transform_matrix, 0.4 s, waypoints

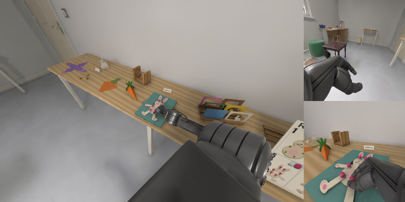R 442 -359 33, 60 35 -72, 50 -87 0, 3, tips 14 28 104, 13 51 105, 6 37 56, -9 35 49, -18 34 45. L 379 427 19, 56 -43 -71, -61 -79 -1, 14, tips 12 -20 105, 13 -58 105, 6 -37 62, -8 -34 55, -18 -33 50. Base. Head -40 46. Camera 112 -51 607, 53 -45 -72, -64 -77 0
right matrix: 0.625 0.497 0.602 0.442 0.355 -0.868 0.347 -0.359 0.695 -0.004 -0.719 0.033; gripper: 0.003; thumb: 0.014 0.028 0.104; index: 0.013 0.051 0.105; middle: 0.006 0.037 0.056; ring: -0.009 0.035 0.049; little: -0.018 0.034 0.045
left matrix: 0.559 -0.609 0.562 0.379 -0.435 -0.793 -0.427 0.427 0.705 -0.006 -0.709 0.019; gripper: 0.014; thumb: 0.012 -0.020 0.105; index: 0.013 -0.058 0.105; middle: 0.006 -0.037 0.062; ring: -0.008 -0.034 0.055; little: -0.018 -0.033 0.050
base: 0.000 0.000 0.000
head: -0.699 0.804

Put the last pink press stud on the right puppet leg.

right matrix: 0.626 0.497 0.601 0.442 0.355 -0.868 0.347 -0.360 0.694 -0.004 -0.720 0.031; gripper: 0.000; thumb: 0.014 0.034 0.103; index: 0.013 0.045 0.103; middle: 0.005 0.037 0.055; little: -0.018 0.034 0.044
left matrix: 0.559 -0.609 0.562 0.380 -0.436 -0.793 -0.426 0.427 0.705 -0.007 -0.709 0.019; thumb: 0.013 -0.020 0.105; index: 0.012 -0.057 0.105; middle: 0.005 -0.037 0.061; little: -0.017 -0.033 0.050
head: -0.698 0.804
